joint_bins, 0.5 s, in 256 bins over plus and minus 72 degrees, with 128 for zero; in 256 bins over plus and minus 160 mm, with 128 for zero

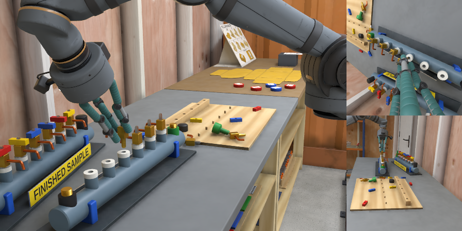R joints -33 7 52 60 -65 107 120, 610 118 147, -4 -58 -81, -85 44 -28, 21. Torso joints 732. Base. Camera 179 806 397, 39 -88 -27, -92 -40 -2

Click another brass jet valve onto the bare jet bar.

127 129 128 131 130 123 132 1 128 128 128 128
